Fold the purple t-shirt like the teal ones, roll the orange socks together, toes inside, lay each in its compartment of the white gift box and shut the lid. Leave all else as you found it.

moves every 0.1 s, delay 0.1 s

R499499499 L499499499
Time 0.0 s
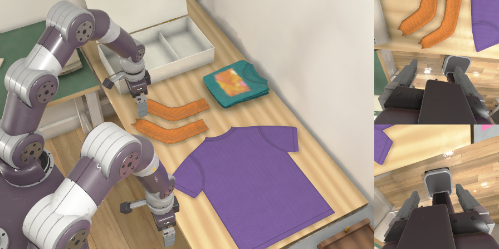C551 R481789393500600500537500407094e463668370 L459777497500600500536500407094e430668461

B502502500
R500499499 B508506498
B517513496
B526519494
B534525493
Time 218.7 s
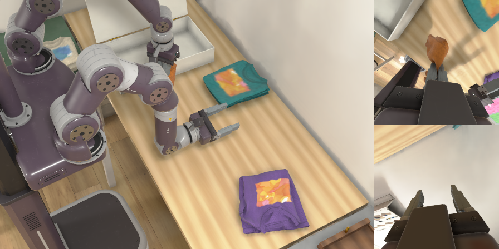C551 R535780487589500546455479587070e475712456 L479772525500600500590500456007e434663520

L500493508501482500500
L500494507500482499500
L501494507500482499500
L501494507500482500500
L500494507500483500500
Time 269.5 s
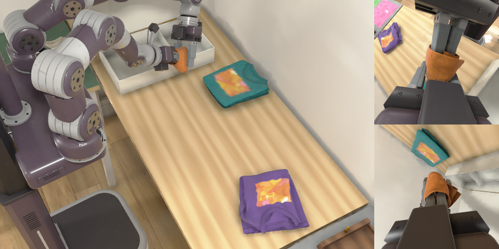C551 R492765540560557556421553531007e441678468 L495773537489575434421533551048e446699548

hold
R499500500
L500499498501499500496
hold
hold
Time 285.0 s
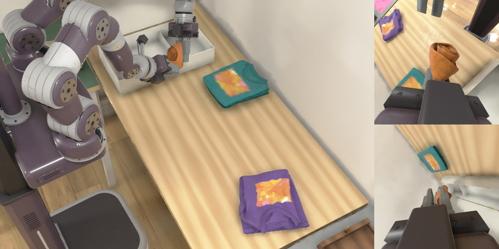C551 R488761519555563554424564502019e440664458 L495774544500579439415532542012e443695550

R512503492488488495500 L499501515505491500500
R513503492487488495504 L499501516505491499500
R513503491487488494500 L499501517505490499500
R513502491488487495500 L499501517505490499500
R512503491488488496500 L499501518506489499500
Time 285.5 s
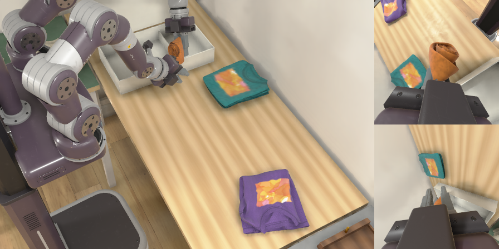C551 R495763515550570551434569470023e445663457 L495775552511584446409530529012e440691552

R512503490488488496504 L500501518506489499500
R512502491489489496500 L499501517505490499500
R512503490489489496500 L498501517505490499500
R512504489488489497500 L498501517505490499500
R513503488487489497504 L498501516505491499500
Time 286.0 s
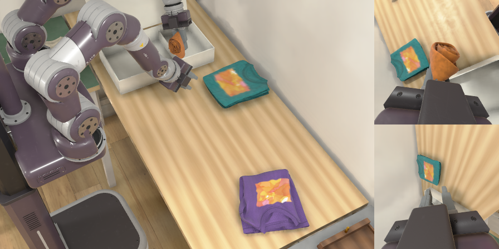C551 R502765510545577545448564443027e449663456 L495776562522588457406530514012e436687554

R514504486487489498500 L498501515505491499500
R514504486487490499500 L498501514505491499500
R514504486487490499500 L497502513504492499500
R514504485488489499505 L497502514504492499500
R514505485488489500500 L497503515504491500500
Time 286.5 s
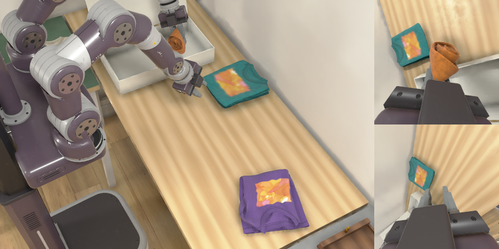C551 R510768504539585534464548420036e455663456 L494778570529590468405531501012e433685555

R515504485489490501500 L497504515505490500500
R513504486490491502500 L497505514505491499500
R511503487492491502500 L497505513504492499500
R507502489494494501500 L496503510503494499500
R502501494497497500500 L497501504
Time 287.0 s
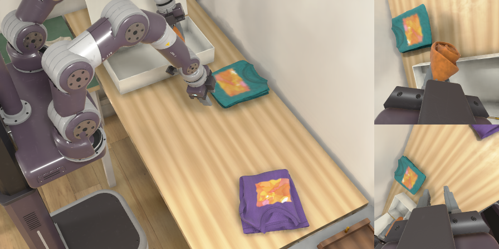C551 R516771498532592524478532408036e462664458 L493781578534592480406533489011e431684556

Re533475523 L499499501501499500500
R500499499500500500504
R503500495497498501500 L499501504502496500500
R505502491495495502500 L497505510503493499500
R506504489494492502500 L496507515504491499500
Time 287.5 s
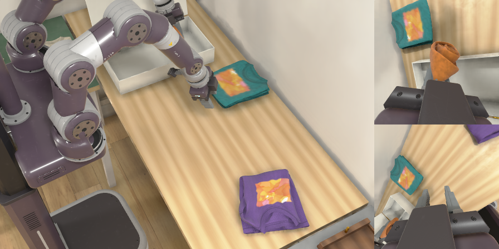C551 R518771496530593521482528406040e464664458 L492781581535592484407533485011e430684557

R507504488493491503500 L496508517505490499500
R507504487493492503504 L495508517505490499500
R506504487493492503500 L495508516505490499500
R507504486493491504500 L495507516505490499500
R507504486494491504500 L495507515505491499500
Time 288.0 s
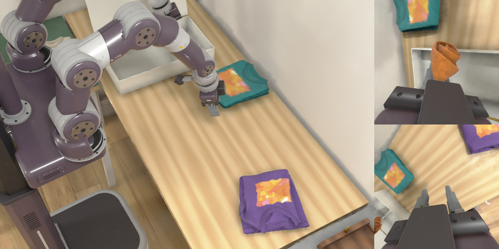C551 R521774490522597514496515401044e468666457 L491786590539592498411537472011e429685558

R506504486494491504504 L496508514505491499500
R506504487494491505500 L496507513505492499500
R506505487495492505500 L496506512504493499500
R506504487496492505500 L496505511503493499500
R505504488496492504504 L497505509503494500500
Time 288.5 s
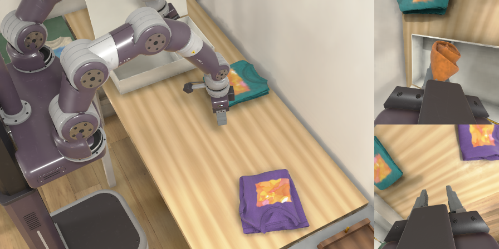C551 R526777482510599506512505401048e476670457 L489791598540591511417541462011e429688560

R505503489496493504500 L497504507503495500500
R504503490497494504500 L498503505502496499500
R503503490498495504500 L498501503
R503502491498495503500 L498500501501499500500
R502502493498496503500 L499499500
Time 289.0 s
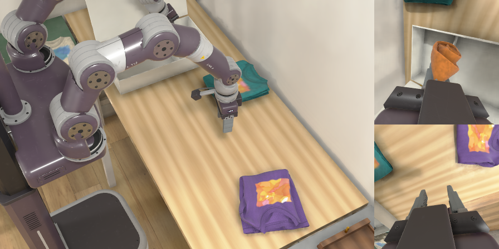C551 R528779478503600502523501403052e480673456 L488792601540590516420542458011e429689560

R501501495499497502503
R501500497499498501500
R500500498
hold
R499499499500500500500
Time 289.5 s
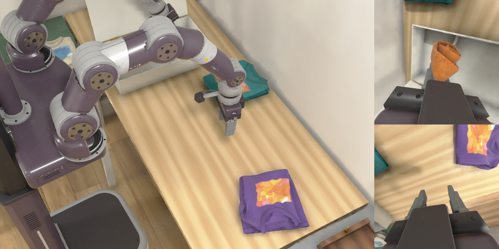C551 R529779476500600500527500404055e482675456 L488792601539591516420542458011e430689560

hold
hold
hold
hold
hold
hold
hold
L498499500
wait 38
Re498506499 L502500500
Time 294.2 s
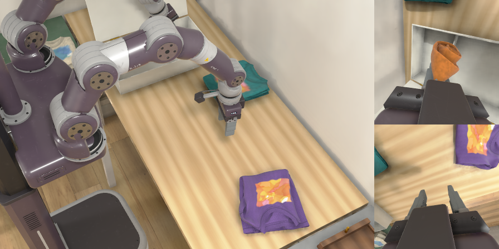C551 R529779476500600500527500404055e482675455 L488792601539591516420542458011e429689560

L504502501
L507504503
L511505505
L514509506
L515510507
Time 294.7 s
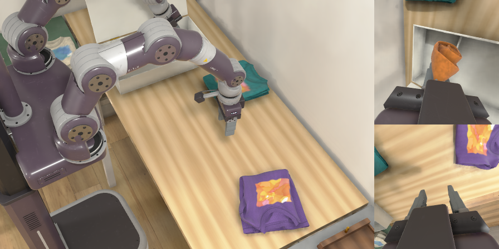C551 R529779476500600500527500404055e481676455 L493796603539591516419542458011e432695561

L515510507
L514510507
L512510505
L509511504
L506511503
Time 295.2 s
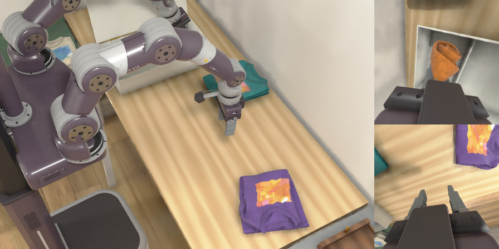C551 R529779476500600500527500404055e481676455 L500802606539591516419542458011e436705563

L505511502
L503512502
L503513502
L503513502
L502513501
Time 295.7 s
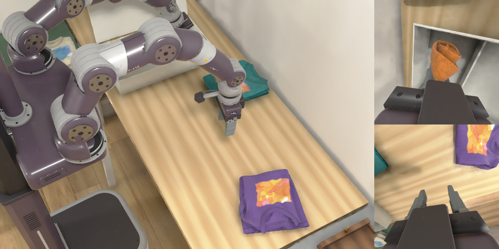C551 R529779476500600500527500404055e481676455 L502808608539591516420542458011e437712564

L502512501
L501510501
L500509500
L500508500
L500506500
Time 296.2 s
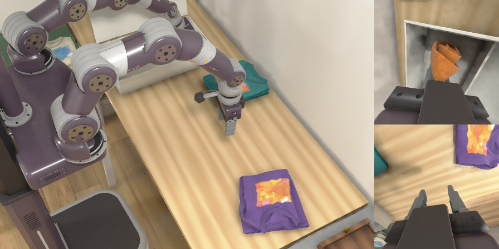C551 R529779476500600500527500404055e481676455 L503815609539591516420542458011e438720564

L499505499
L498504499
L497504498
L497503498
L497502498
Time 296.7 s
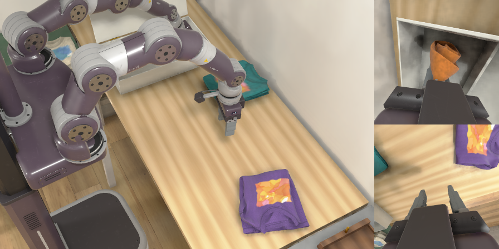C551 R529779476500600500527500404055e481676455 L503818608539591516420542458011e438722564

L497501499
L497501499
L497500498
L496499497
L495499497
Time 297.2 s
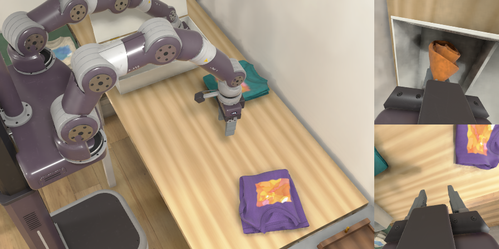C551 R529779476500600500527500404055e481676455 L502819608540590516420543458011e437723564

L494500497
L495499497
L494500496
L495499497
L496499498
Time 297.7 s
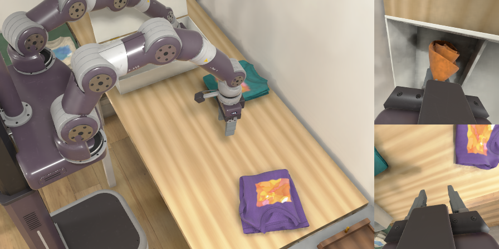C551 R529779476500600500527500404055e481676455 L499819607539590516420543458011e437720564

L496499498
L497499498
hold
hold
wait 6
L499498499500500500510
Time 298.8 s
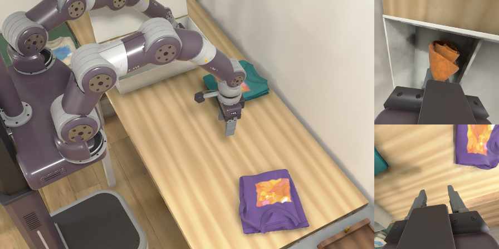C551 R529779476500600500527500404055e481676455 L498819606539590516420542458011e437719564

L499498500500500500506
hold
hold
hold
hold
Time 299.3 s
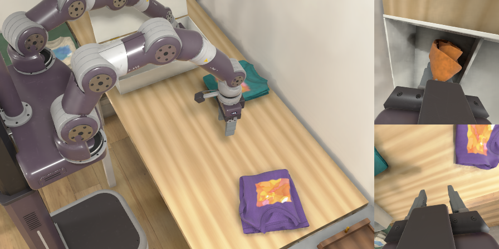C551 R529779476500600500527500404055e481676455 L498819606539591516420542458021e437719564

hold
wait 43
L500499499500500500506
L500499500
L500498500500500500507
L500498500
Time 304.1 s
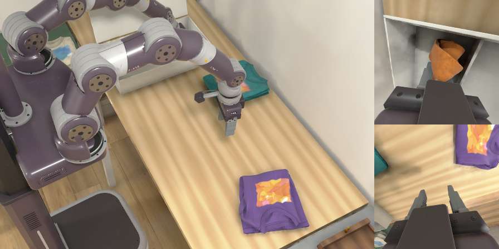C551 R529779476500600500527500404055e481676455 L498819606539591516420542458023e437720564

L501498500500500500506
L502498501
L502497501500500500506
L502497501
L502498501500500499506
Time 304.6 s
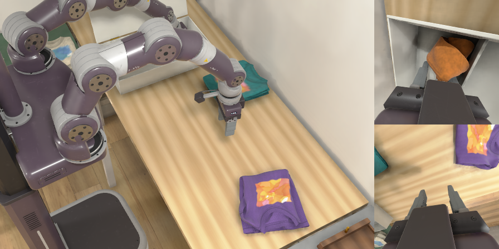C551 R529779476500600500527500404055e481676455 L499819607539591516420542458041e437720564

L502498501
L502497501500500500507
L502497501
L502497501500500500506
L502497500
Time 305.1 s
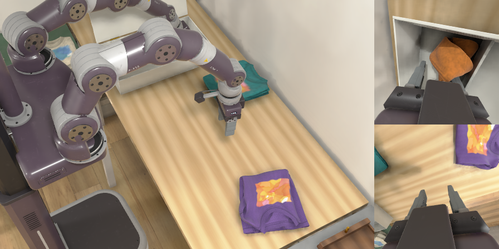C551 R529779476500600500527500404055e481676455 L501818608539591516420542458054e437721564

L502497501500500500506
L502497501
L501498501
L499499501
L497499503
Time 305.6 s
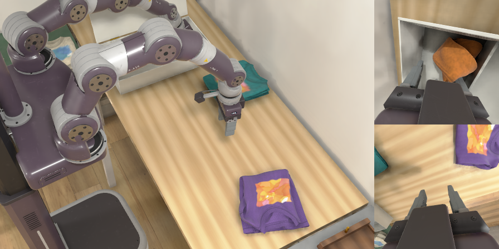C551 R529779476500600500527500404055e481676455 L503817609539591516419542458066e438722565

L497498505
L496499506
L496499507
L495499507
L494499507
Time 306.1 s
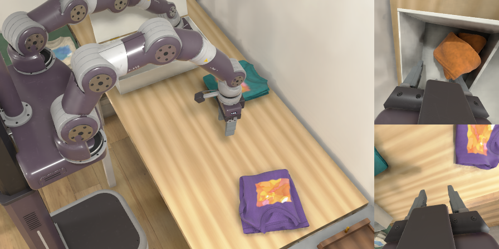C551 R529779476500600500527500404055e481676455 L501817612539591516420542458066e437723566

L495499507
L495498507
L495498507
L495499507
L495499506
